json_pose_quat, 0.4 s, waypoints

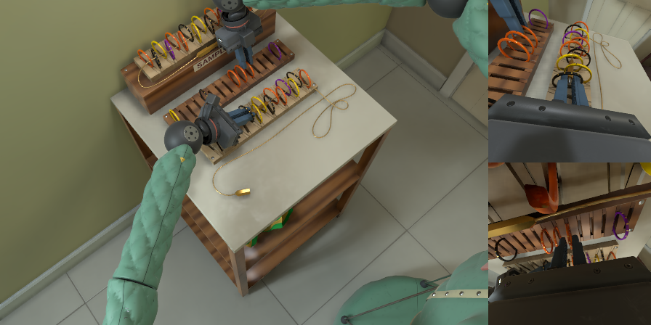R 894 -55 62, -26 2 -97, -6 -100 0, 11. L 782 40 35, -5 -90 -43, -100 5 0, 10. Camera 337 422 1017, 32 -26 -91, -67 -74 -2
{"right": {"position": [0.894, -0.055, 0.062], "rotation": [0.005, -0.991, 0.027, 0.129], "gripper": 0.011}, "left": {"position": [0.782, 0.040, 0.035], "rotation": [0.388, 0.580, -0.614, 0.370], "gripper": 0.010}}

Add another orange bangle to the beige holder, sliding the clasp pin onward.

{"right": {"position": [0.894, -0.056, 0.063], "rotation": [0.005, -0.991, 0.028, 0.129], "gripper": 0.000}, "left": {"gripper": 0.000}}
